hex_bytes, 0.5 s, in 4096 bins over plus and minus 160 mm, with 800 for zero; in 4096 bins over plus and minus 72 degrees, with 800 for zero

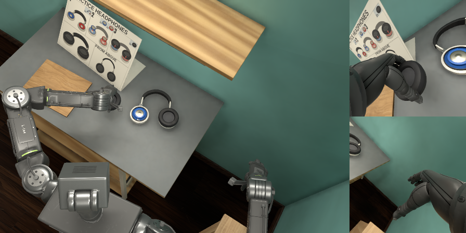R 393 1153 307, 0 100 0, 42 0 91, 81, tips 13 -10 103, 18 89 104, 3 90 105, -11 90 102, -24 88 86. L -125 1381 691, 0 100 -1, -17 -1 -99, 81, tips 13 11 103, 18 -92 103, 3 -92 104, -11 -91 102, -23 -86 87. Base. Camera 2341, 10 91 41, 99 -11 0

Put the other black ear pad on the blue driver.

7F1800805800800800000800800800800800800800800800800800800800800800BF68647D48077F977F0E97FB8158017F680780C800800800800800800800800800800800800
